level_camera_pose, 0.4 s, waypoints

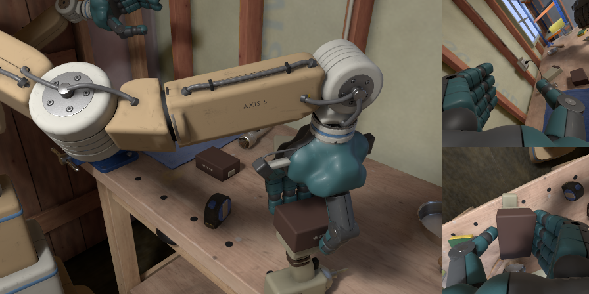R 151 427 502, 0 99 16, -34 -15 93, 75, tips 0 -52 180, 43 48 184, 14 48 184, -14 48 184, -43 48 184. L -236 237 1245, 96 0 -27, -21 65 -73, 93, tips 0 61 181, 43 -57 184, 14 -57 184, -14 -57 184, -43 -57 184. Camera 621, 0 50 87, 100 1 0
R538607375500599516466485593075t500500500i500500500m500500500r500500500l500500500 L441559561596500473479565427093t500500500i500500500m500500500r500500500l500500500

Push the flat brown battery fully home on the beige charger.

R537600376500599516466485593122t500474500i500525500m500525500r500525500l500525500
